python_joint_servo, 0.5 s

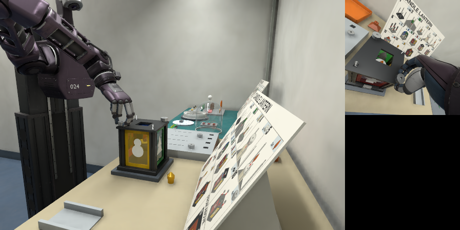R joints 124 36 -132 134 57 -63 110, 438 -97 134, -3 2 -100, 100 -6 -3, 25, tips 12 20 104, 20 57 105, 5 57 105, -9 35 47, -18 35 43. Torso joints 641. Base. Camera 900 -563 287, -51 84 -20, 85 52 2
arm.servo_j([2.158, 0.621, -2.301, 2.332, 0.991, -1.098, 1.923])
arm.gripper.move(0.025)
arm.move_thumb(0.012, 0.020, 0.104)
arm.move_index(0.020, 0.057, 0.105)
arm.move_middle(0.005, 0.057, 0.105)
arm.move_ring(-0.009, 0.035, 0.047)
arm.move_little(-0.018, 0.035, 0.043)
torso.move(0.641)
base.move(0.000, 0.000, 0.000)

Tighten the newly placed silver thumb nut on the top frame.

arm.servo_j([2.077, 0.900, -2.247, 2.168, 1.432, -0.574, 0.446])
arm.gripper.move(0.026)
arm.move_thumb(0.013, 0.020, 0.104)
arm.move_index(0.020, 0.058, 0.105)
arm.move_middle(0.005, 0.058, 0.105)
arm.move_ring(-0.009, 0.035, 0.052)
arm.move_little(-0.019, 0.034, 0.048)
